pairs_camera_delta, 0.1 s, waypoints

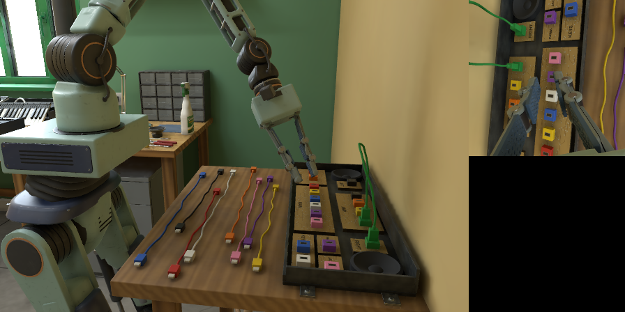R 147 30 821, 37 91 -18, -93 36 -7, 24. Base. Camera 384, -1 -96 -29

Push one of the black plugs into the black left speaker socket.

position x=-60 y=-12 z=+7 rotation rx=+6.0 ry=-3.1 rz=-0.2 grip=+1 | base forward=-1 left=+0 turn_left=+0.0
